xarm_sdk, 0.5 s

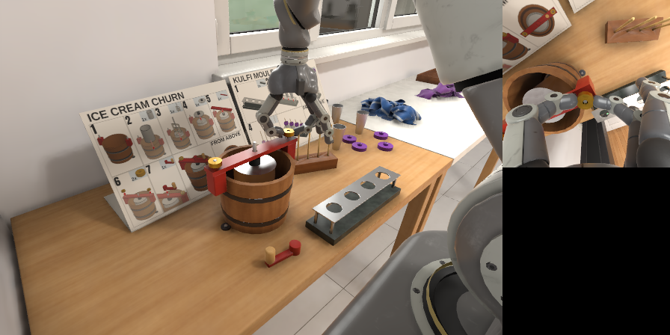R 534 -271 190, 0 0 -100, -54 -84 0, 23, tips 0 -26 158, 30 95 176, 0 20 160, -30 95 176. Camera 102 248 503, 63 -57 -52, -67 -74 -1
arm.set_servo_cartesian([534.5, -271.3, 190.2, -179.9, 0.1, -32.8])
arm.set_gripper_position(129)
arm.move_thumb(0.0, -25.9, 157.7)
arm.move_index(30.3, 95.1, 176.2)
arm.move_middle(0.0, 20.4, 159.6)
arm.move_ring(-30.3, 95.0, 176.0)

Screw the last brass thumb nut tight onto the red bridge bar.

arm.set_servo_cartesian([533.3, -269.2, 189.1, -179.8, 0.1, -95.8])
arm.set_gripper_position(44)
arm.move_thumb(0.0, -19.0, 154.7)
arm.move_index(30.3, 95.0, 176.1)
arm.move_middle(0.0, 8.8, 154.6)
arm.move_ring(-30.3, 95.5, 175.7)
